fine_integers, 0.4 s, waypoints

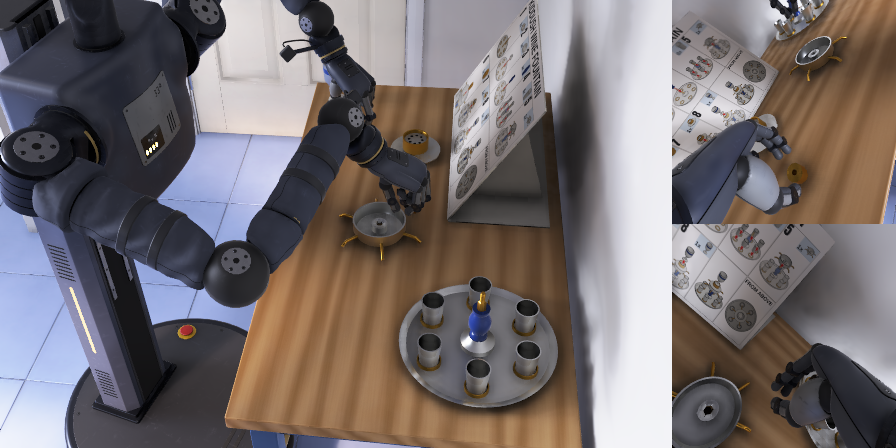R 521 117 118, 0 0 -100, 93 37 0, 6, tips 15 33 125, 24 53 126, 6 54 126, -10 40 66, -21 39 60. L 303 412 47, 0 0 -100, -92 39 0, 41, tips 15 -19 124, 24 -75 125, 7 -75 125, -10 -40 66, -21 -39 60. Base. Camera 853 -927 1086, -30 67 -68, 93 37 -4
52086,11723,11844,-17679,-25934,-40,568,1500,3268,12460,2412,5288,12622,641,5384,12556,-960,3982,6639,-2149,3911,5961,30316,41212,4686,-17363,26177,56,4096,1494,-1892,12401,2378,-7488,12543,658,-7487,12507,-978,-3997,6642,-2139,-3878,5996,0,0,0

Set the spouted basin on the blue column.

48608,14379,7993,-17673,-25943,-34,8111,1497,-432,12482,2375,9806,12579,640,9748,12562,-960,3983,6650,-2135,3912,5969,30306,41224,4706,-17364,26178,53,4125,1494,-1913,12451,2401,-7444,12570,563,-7519,12509,-981,-4002,6661,-2121,-3878,6009,-13,1,-3
